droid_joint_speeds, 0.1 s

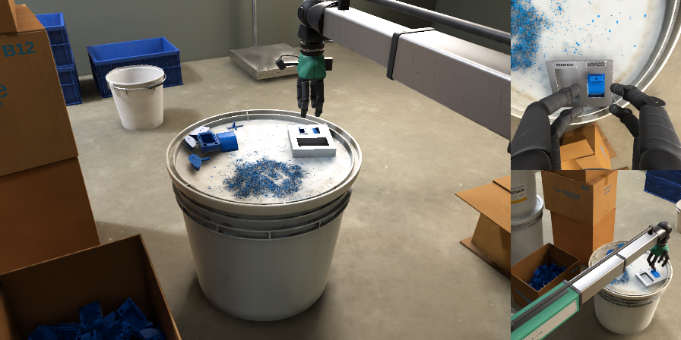R joints 3 246 234 -1 -90 18, 1010 -48 503, 1 -1 -100, 94 -35 1, 42, tips 19 -29 147, 18 29 147, -18 28 147, -18 -28 147. Torso joints 419. Camera 86 497 966, 78 -33 -53, -39 -92 -1

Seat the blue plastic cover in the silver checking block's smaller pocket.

[0.00, 0.000, 0.000, 0.00, 0.00, 0.00, 0.66, 0.000, 0.000, 0.000, 0.000, 0.000, 0.000, 0.000, 0.000, 0.000, 0.000, 0.000, 0.000, 0.100]
